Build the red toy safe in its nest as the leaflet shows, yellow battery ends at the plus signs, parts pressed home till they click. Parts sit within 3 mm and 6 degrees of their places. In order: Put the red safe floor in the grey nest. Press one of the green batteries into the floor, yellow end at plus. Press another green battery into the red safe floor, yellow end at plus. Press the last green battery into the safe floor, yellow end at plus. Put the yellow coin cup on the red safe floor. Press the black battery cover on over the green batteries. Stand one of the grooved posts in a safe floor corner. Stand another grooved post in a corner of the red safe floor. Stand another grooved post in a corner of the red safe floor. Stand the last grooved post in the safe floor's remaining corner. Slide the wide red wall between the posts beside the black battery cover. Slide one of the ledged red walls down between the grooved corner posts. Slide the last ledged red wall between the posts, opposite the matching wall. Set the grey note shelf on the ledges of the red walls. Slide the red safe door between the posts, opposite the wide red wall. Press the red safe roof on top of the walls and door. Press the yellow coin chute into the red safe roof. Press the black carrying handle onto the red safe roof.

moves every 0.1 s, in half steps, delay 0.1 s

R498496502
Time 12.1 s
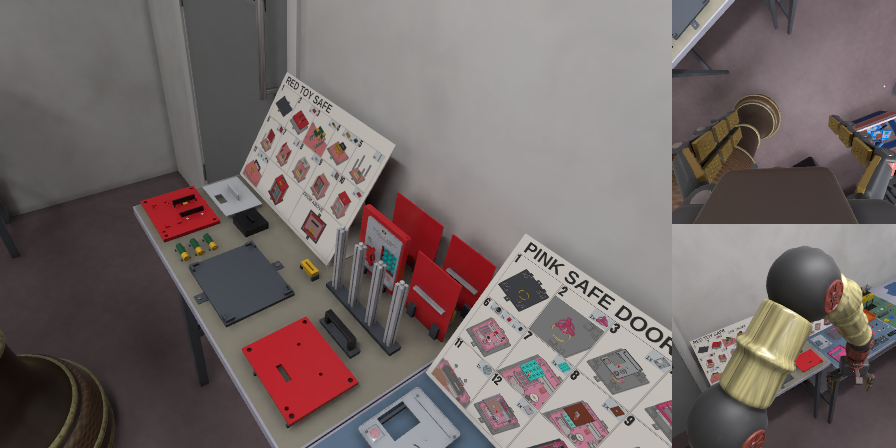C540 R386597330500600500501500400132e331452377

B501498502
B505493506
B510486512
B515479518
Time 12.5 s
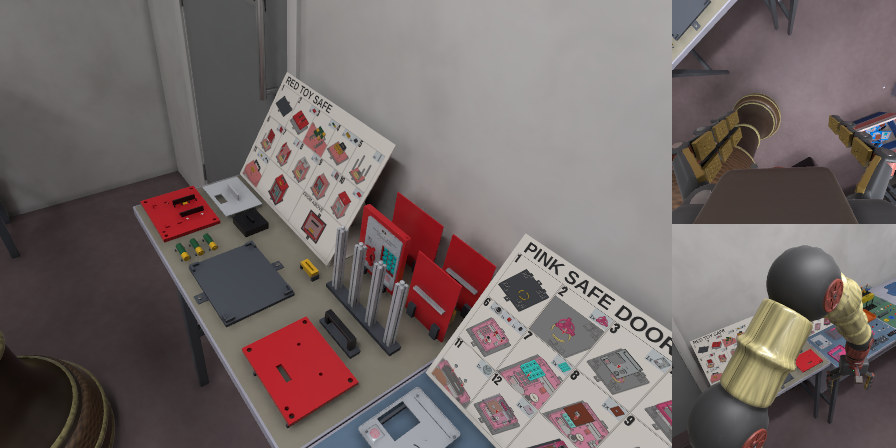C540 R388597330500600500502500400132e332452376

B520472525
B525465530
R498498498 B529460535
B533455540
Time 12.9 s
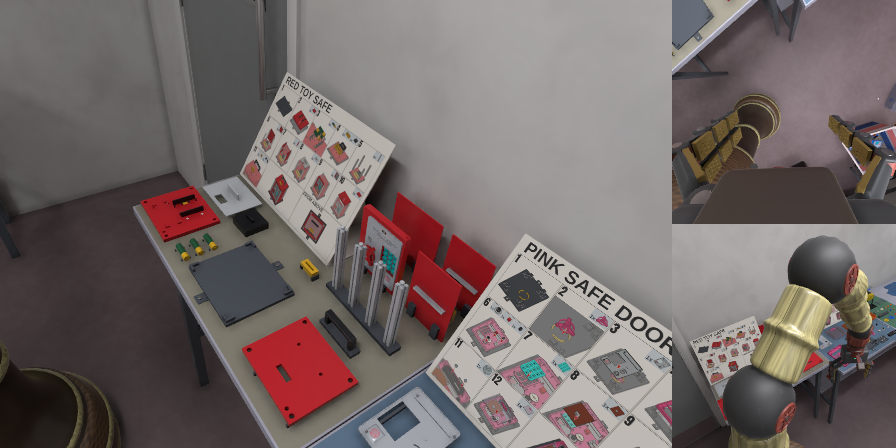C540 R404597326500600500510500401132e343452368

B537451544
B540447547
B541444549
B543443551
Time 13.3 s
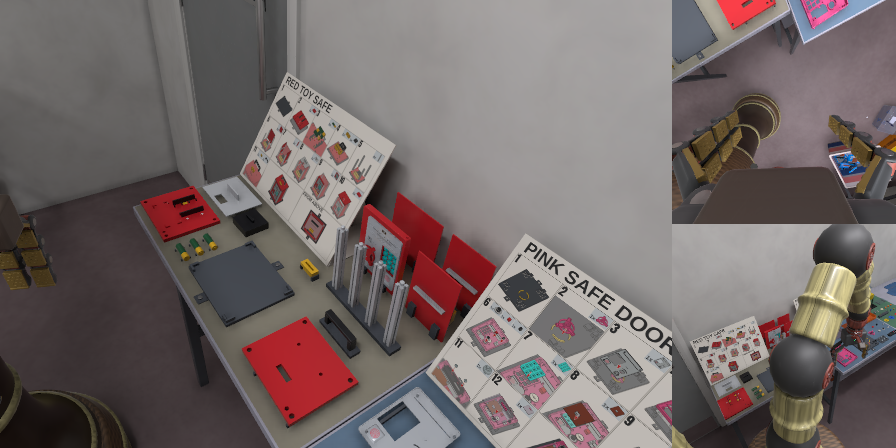C540 R430597322500600500523500403132e363452357

B544442551
B544442551
B543442551
B542444550
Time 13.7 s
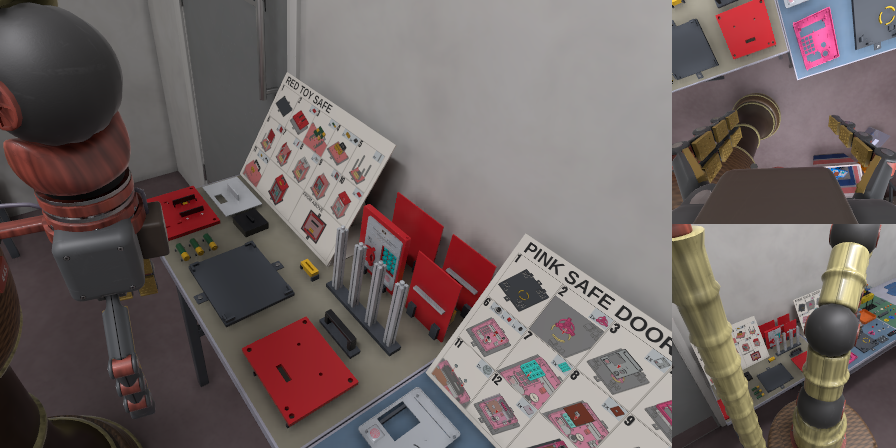C540 R461597322500600500537500407132e389452346

B540447547
B537451544
B534454540
B530459536
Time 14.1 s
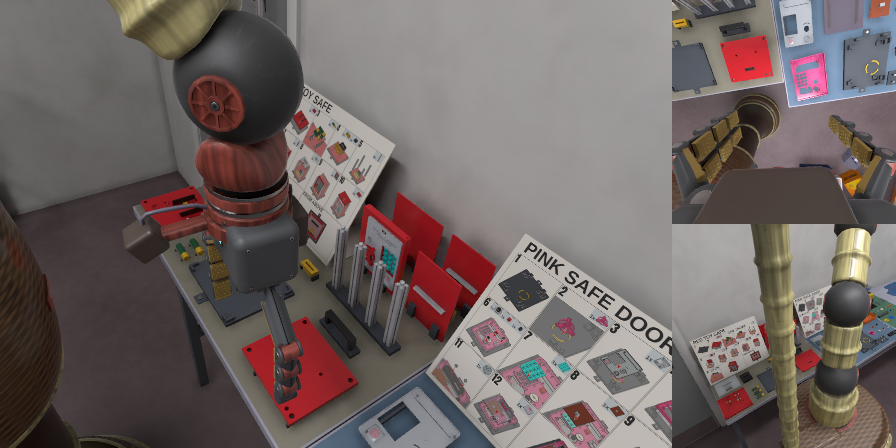C540 R489597326500600500549500413132e415452340

B525465531
B521471525
B516478519
B511485513
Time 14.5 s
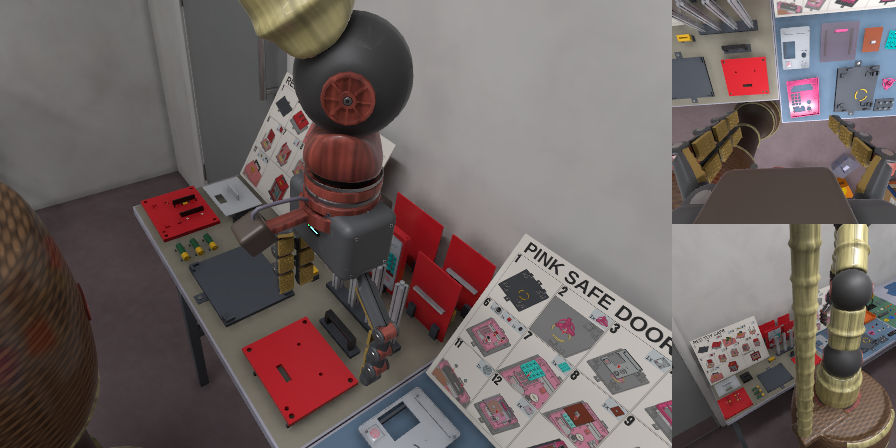C540 R506597330500600500557500418132e432451338

B505492507
hold
hold
hold
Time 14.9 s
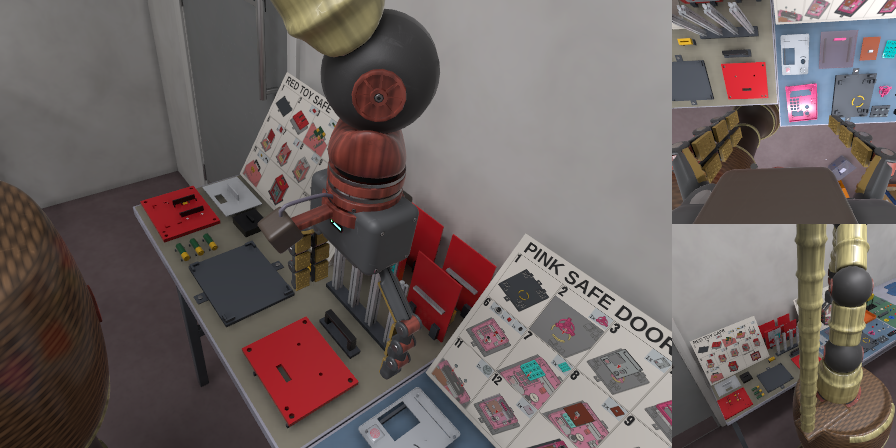C540 R509597331500600500558500419132e437451337

hold
hold
R500500500
R496508499e503514502
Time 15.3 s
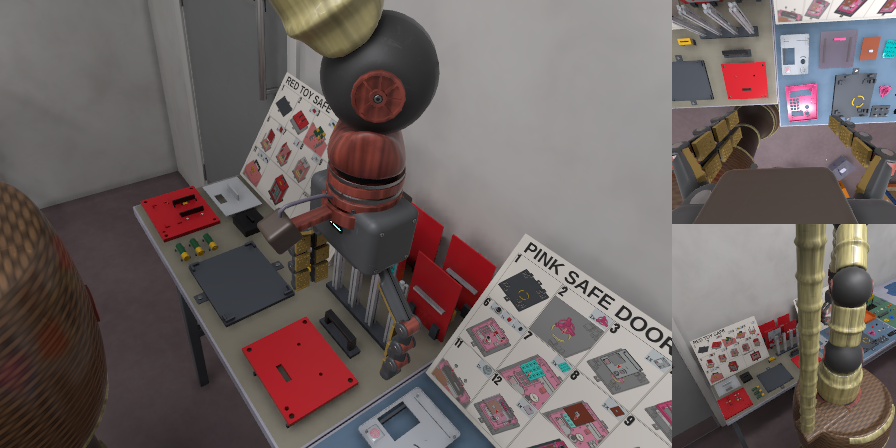C540 R509597331500600500558500419132e437452337

R494520501e502528501
R494534501e503542502
R497542501e507548500
R497552501e512552501
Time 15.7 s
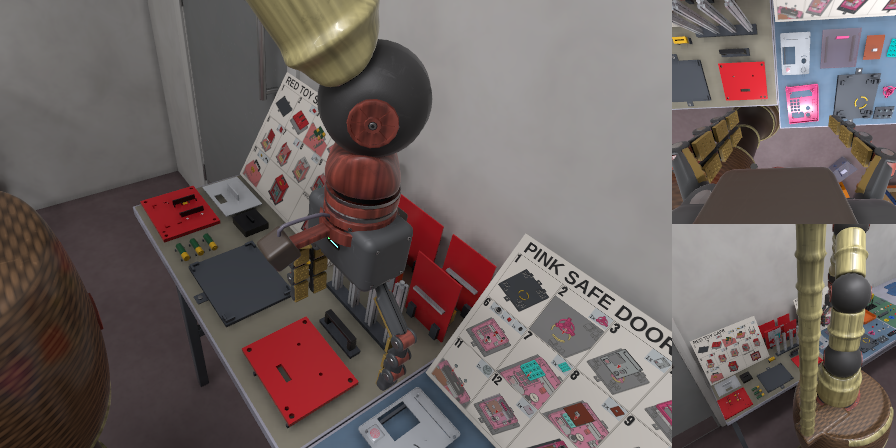C540 R509603331500600500558500419132e437457337

R497550501e512550501
R497540501e506546502
R497534501e502544501
R496538499e503546502
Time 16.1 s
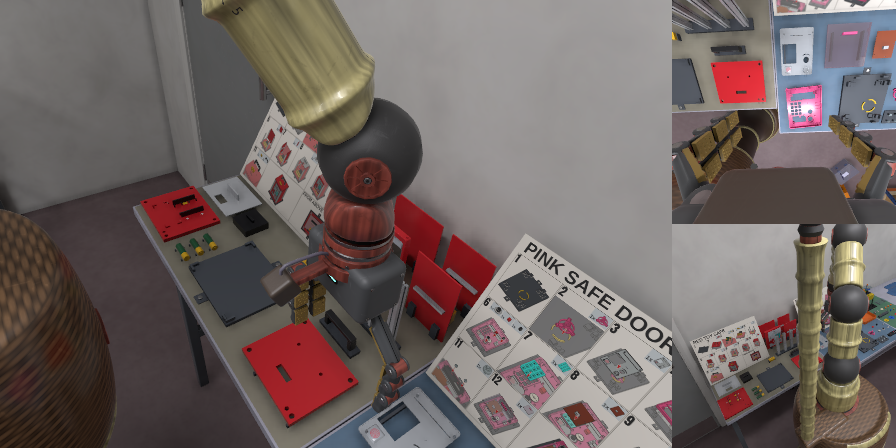C540 R509615331500600500558500419132e438469337

R496540499e506546502
R497540501e507546500
R499538502e504544501
R497540501e506546502
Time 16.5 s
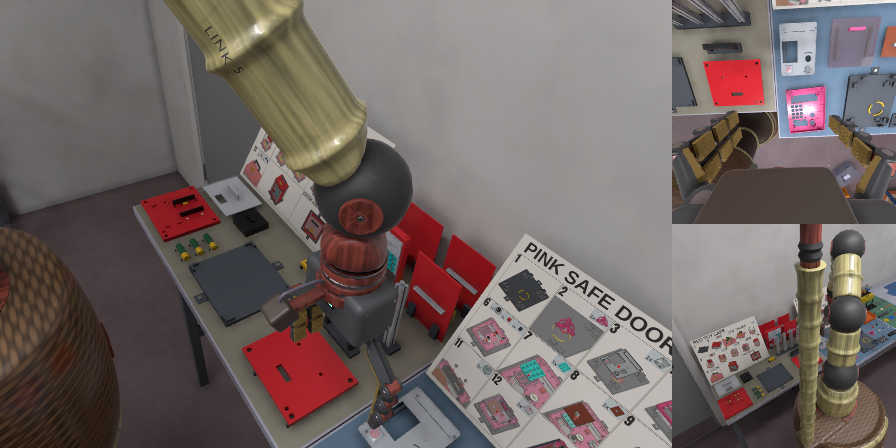C540 R509624331500600500558500419132e438478337

R497538501e504544501
R497536501e504544501
R497534501e503542502
R497536501e504542501
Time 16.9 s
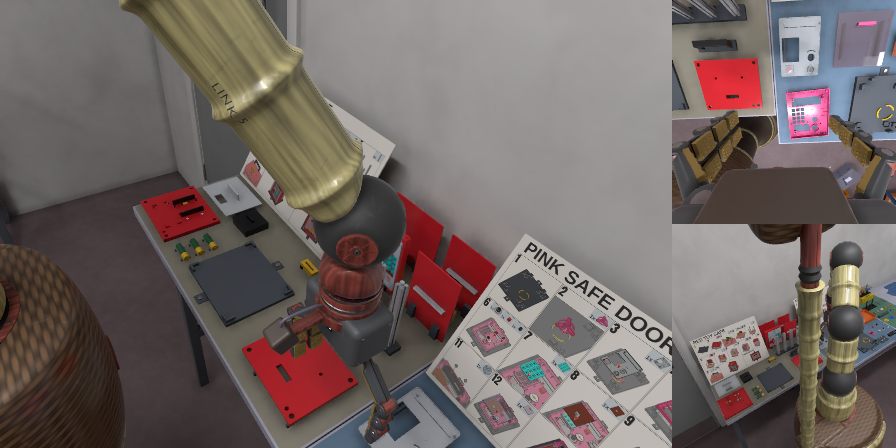C540 R509631331500600500558500419132e438484337

R497536501e504542501
R497532501e502542501
R497522501e496536502
R497510501e496522502
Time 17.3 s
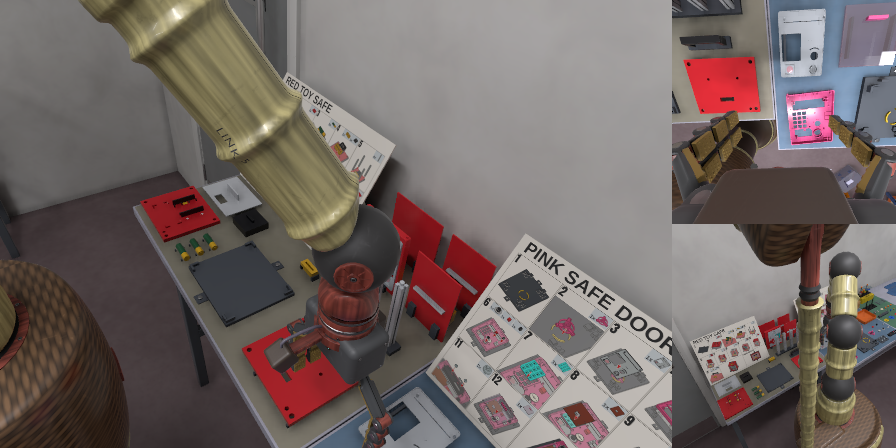C540 R509639331500600500558500419132e438492337

Re504510501
R497498501
hold
hold
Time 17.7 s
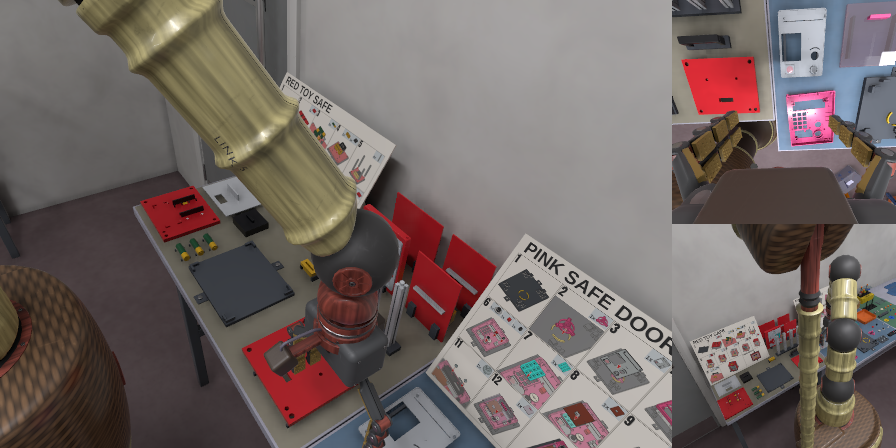C540 R509640331500600500558500419132e437495337

R495496504500500500460
R485488519500500500460
R473482540500500500460
R458486566
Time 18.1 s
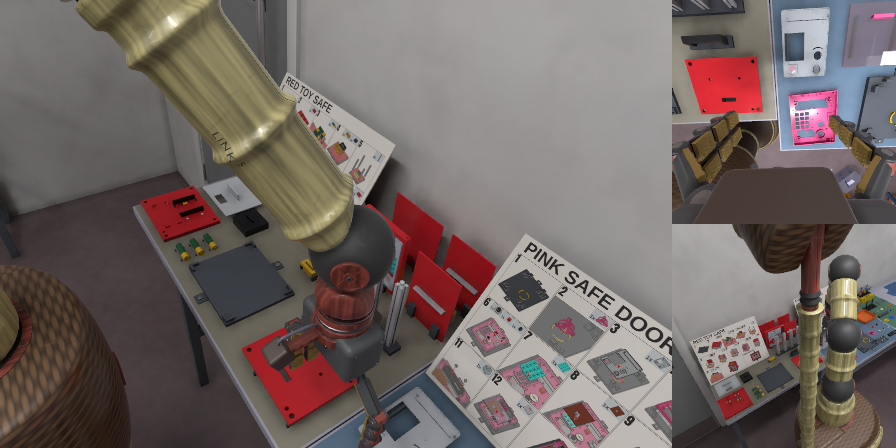C540 R508639333500600500558500418132e436494338

R445494586500500500460
R441500595500500500460
R441502595502500501463
R439506594
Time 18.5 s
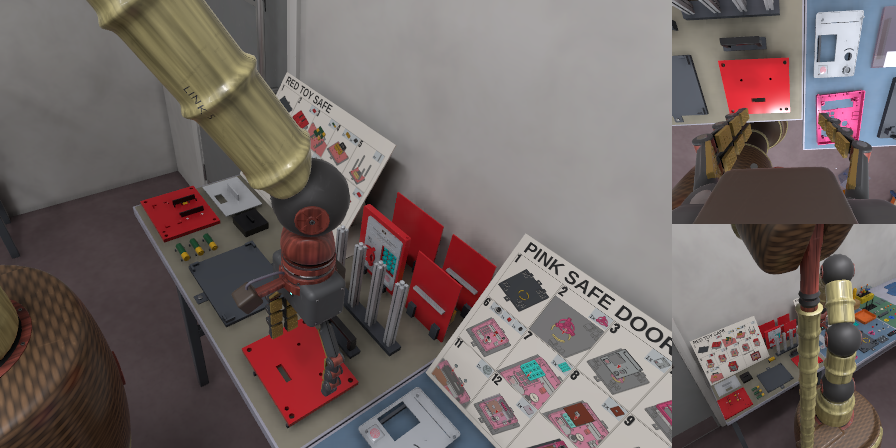C540 R497638351500600499558499418103e429491345

R441508595
R439508594
R441508595
R441508595503500499500
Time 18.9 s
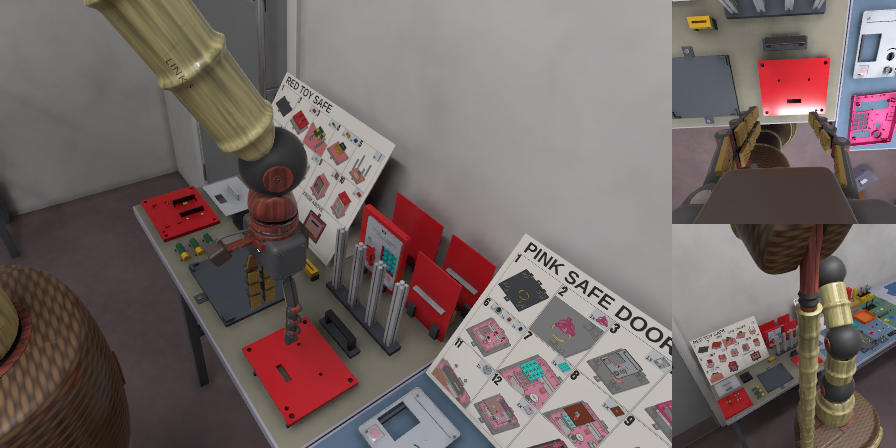C540 R484641371500600499558499418080e423489353

R439510594
R439510594
R439510594
R439508594
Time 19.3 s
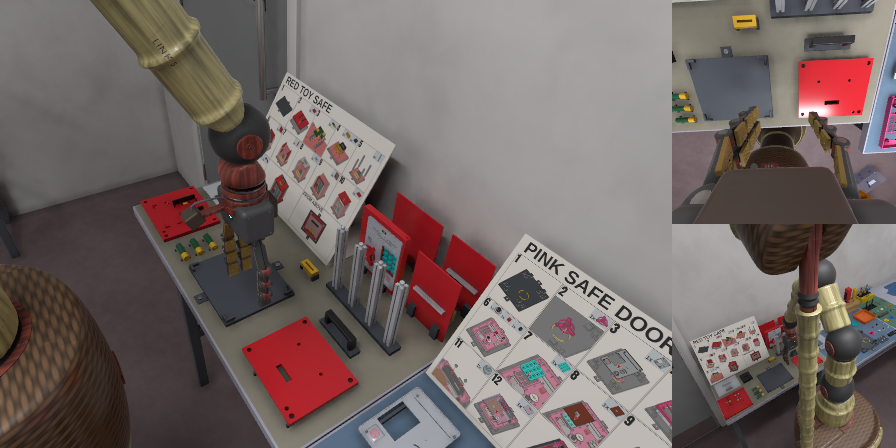C540 R472643391501600499558498418080e418489361

R439506594
R440504592
R440504592
R439506594
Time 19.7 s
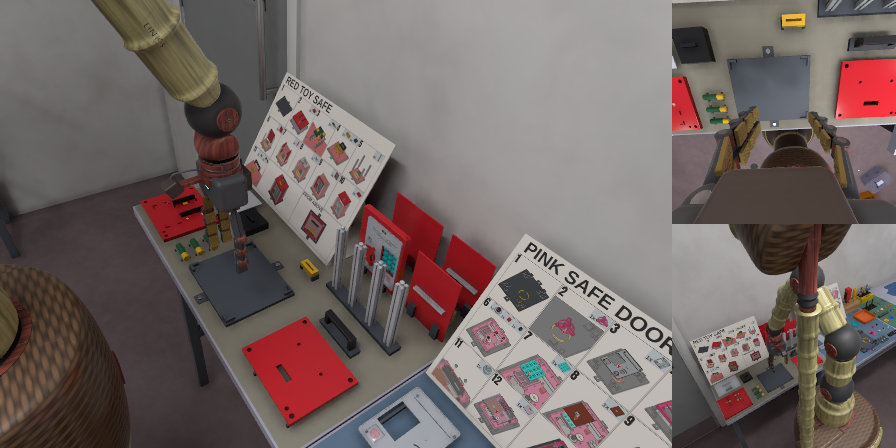C540 R458645414501600499558498418080e413490372

R441504595
R442504593
R443504594
R442506593
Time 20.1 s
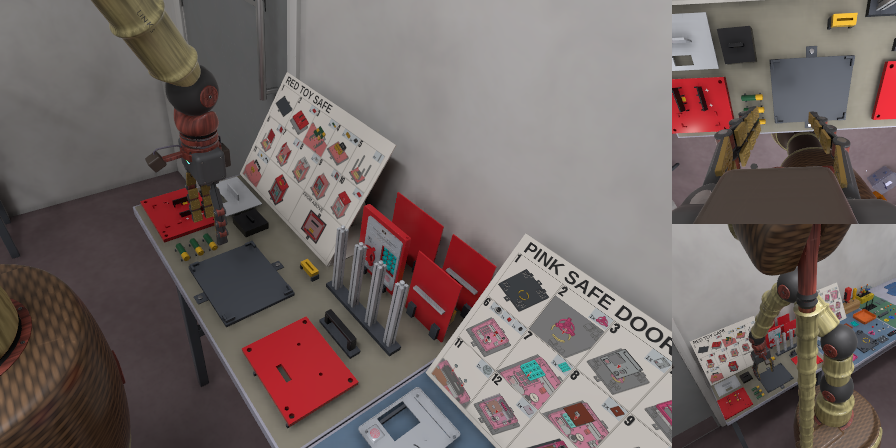C540 R447646431501600499558498418080e410492380

R442508596
R442508596
R442508596
R443510594
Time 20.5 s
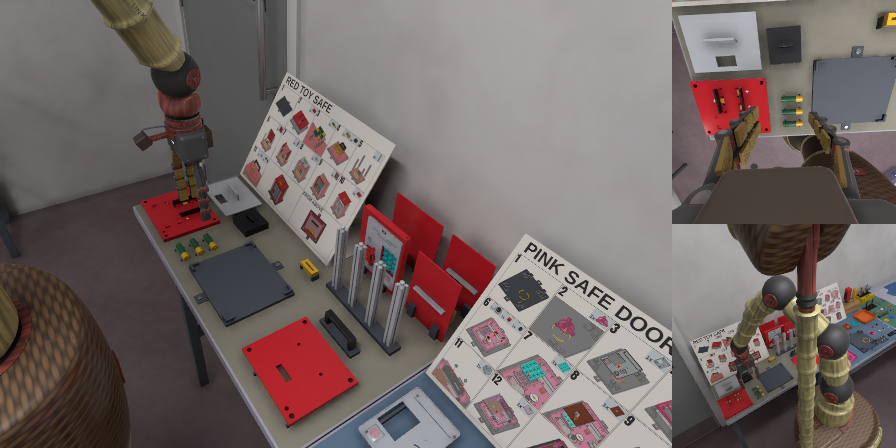C540 R434649451501600499558498418080e407496392

R443514592
R447518585
R456522572
R473526547
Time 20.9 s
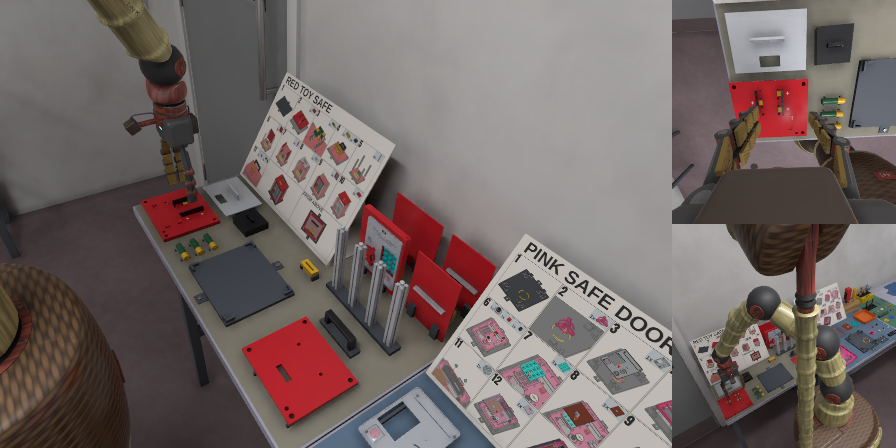C540 R423652470501600499558499418080e402502404

R488528521
R499518504
R501504498
hold
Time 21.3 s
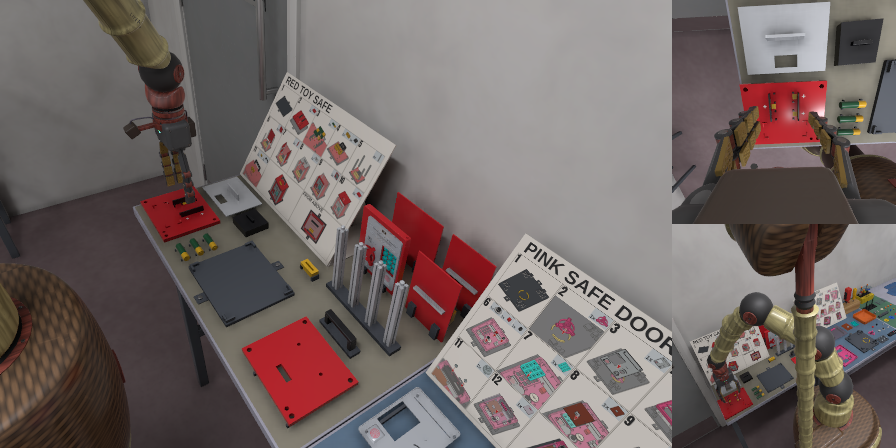C540 R420658475500600500558499418080e402507410

hold
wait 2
R499496497
R501494496
hold
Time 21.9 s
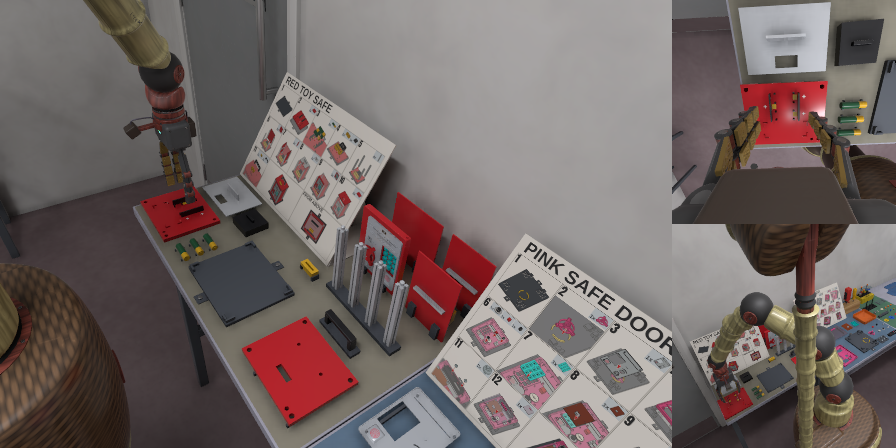C540 R420658475500600500558500418080e402507410

hold
hold
R499510497
R501526498500502500500
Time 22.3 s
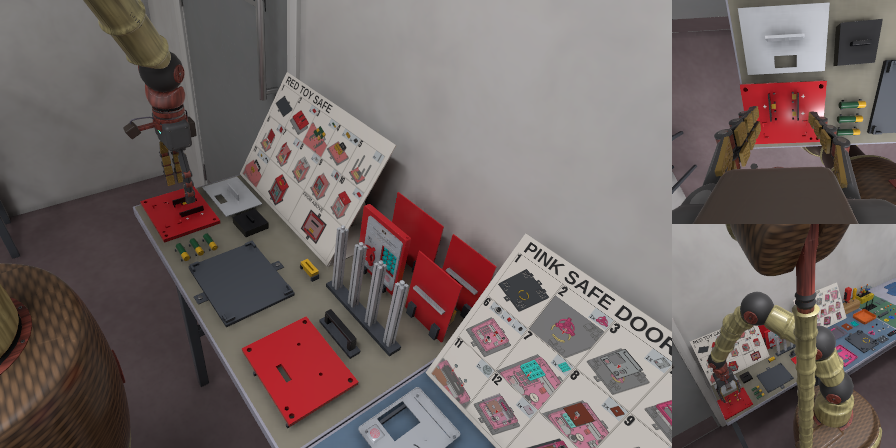C540 R420657475500600500558500418080e402508410

R502536497
R501534498
R498528496
R498524496
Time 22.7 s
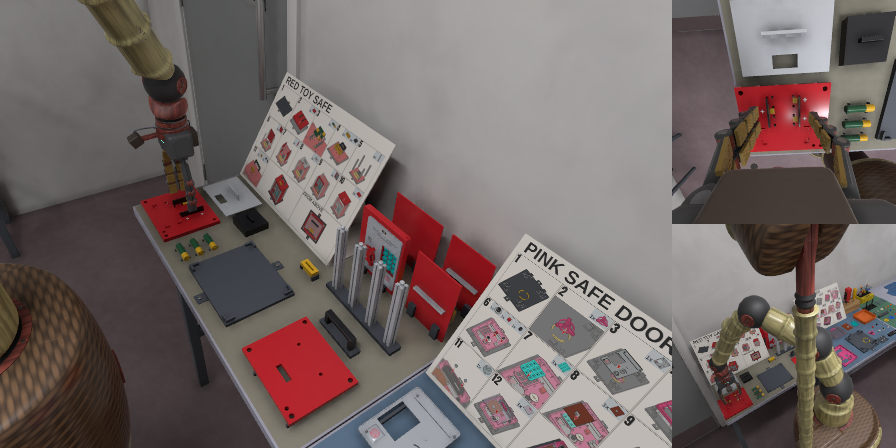C540 R421664475500600499557500418080e403511414

R499512497
hold
hold
R499496497500500500460
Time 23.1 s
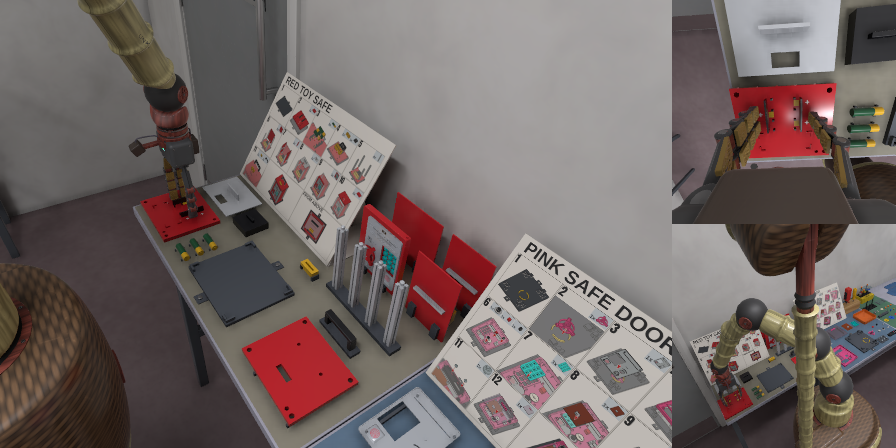C540 R421668475500600500557500418080e403514415

R499496497500500500460
R499496497500500500460
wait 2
R499498497502500501460
R499498497502500501460
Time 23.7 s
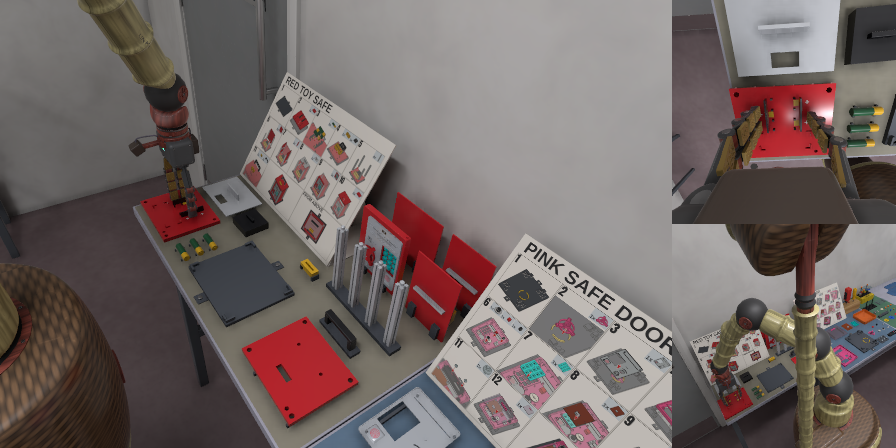C540 R421668475500600500557500418071e403514415

R499496497500500500460
R499496497500500500490
R499496497500500500490
R499496497500500500490
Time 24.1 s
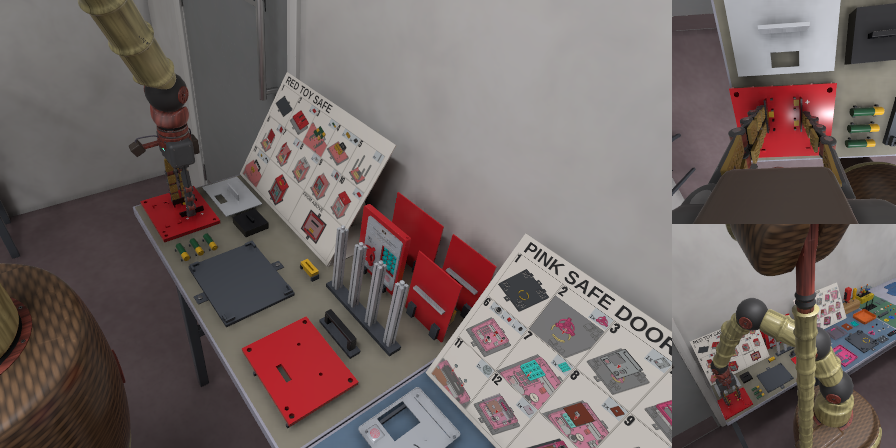C540 R421668475500600500557500418057e404514415

hold
hold
hold
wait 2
R503476492
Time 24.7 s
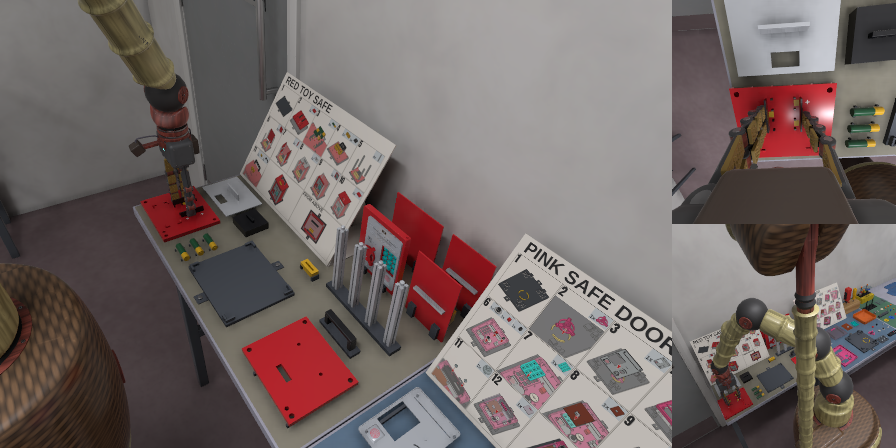C540 R421668475500600500557500418056e404514415

R511458483
R530450460
R548458433
R562468416
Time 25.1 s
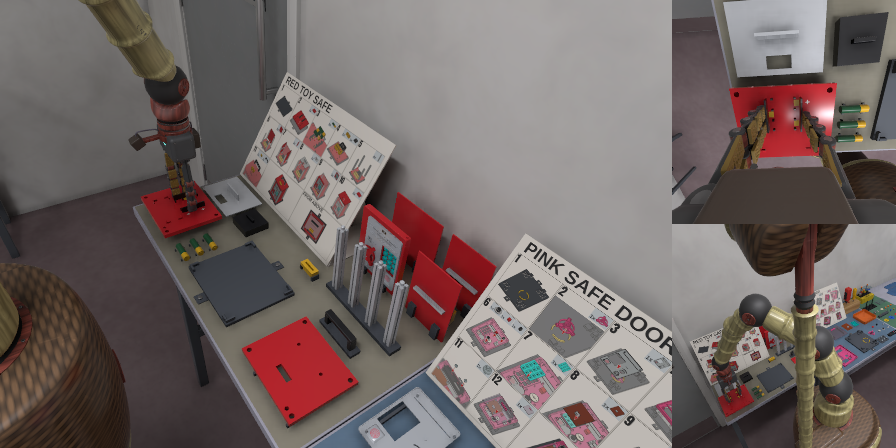C540 R425661469500600500557500418056e406507407

R569474412
R569482412
R571488413
R572494411
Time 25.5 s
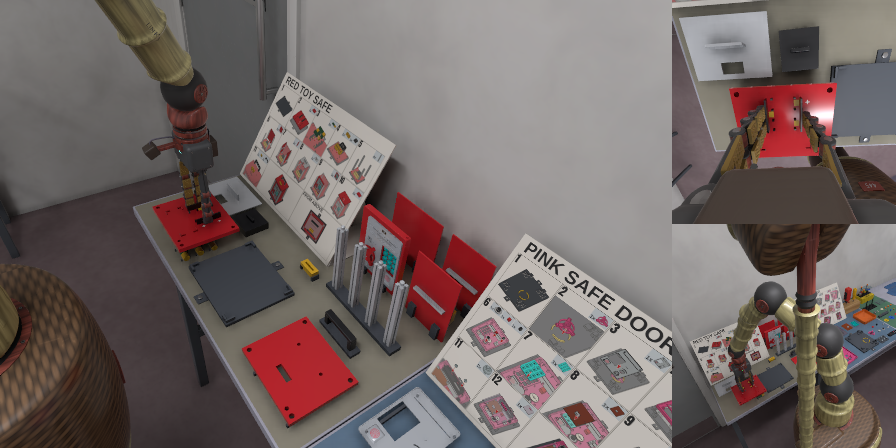C540 R437657453499600501557501418056e410502398

R572496411
R572496411
R572498411
R568504418
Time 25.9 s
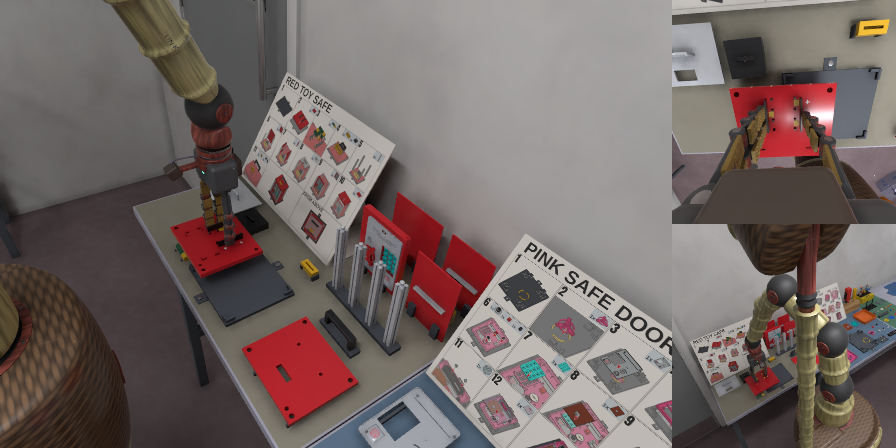C540 R453656435499600501557501418056e418500389

R559512427
R536526450
R517532475
R504522493
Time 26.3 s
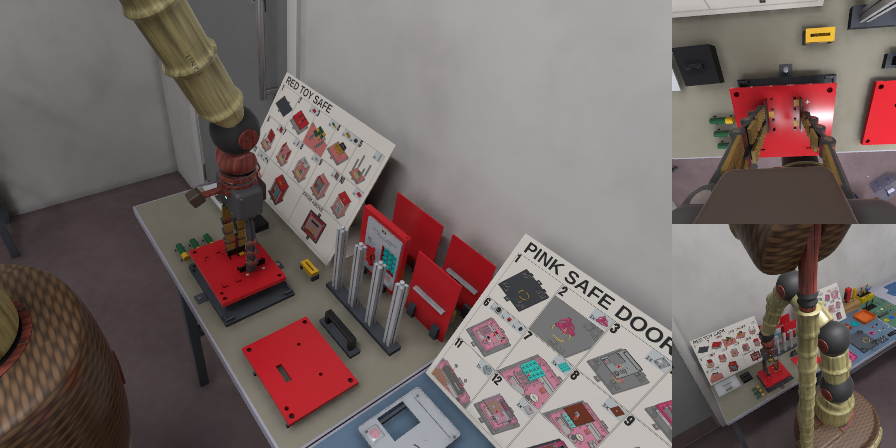C540 R465659421499600500557501418056e425501383

hold
hold
hold
hold
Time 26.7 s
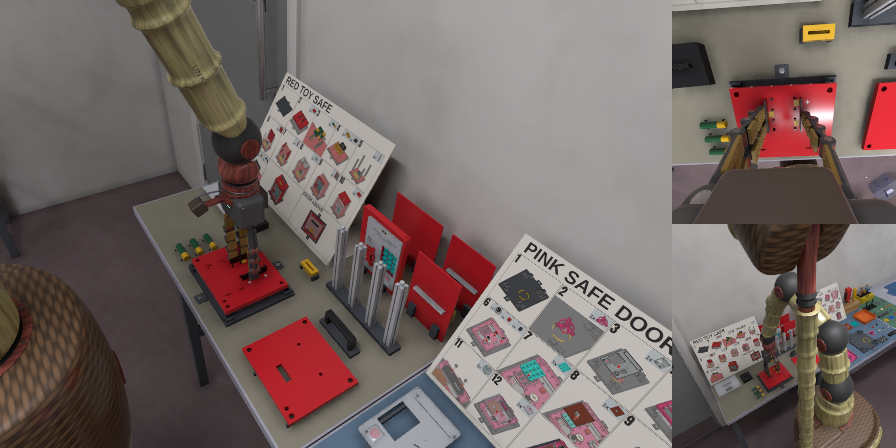C540 R465663420500600500557500418056e427503384

hold
R501504498
R501512498500498500500
R499516497
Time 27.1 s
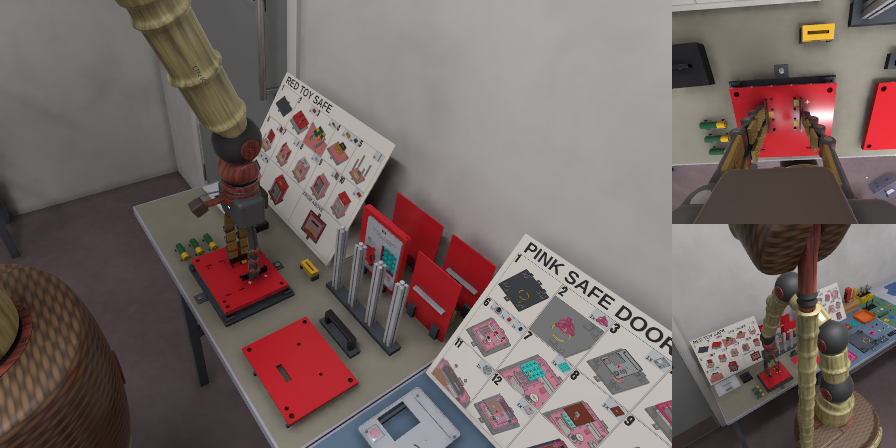C540 R465663420500600500557500418056e427503384

R499512497
R498506496
hold
hold
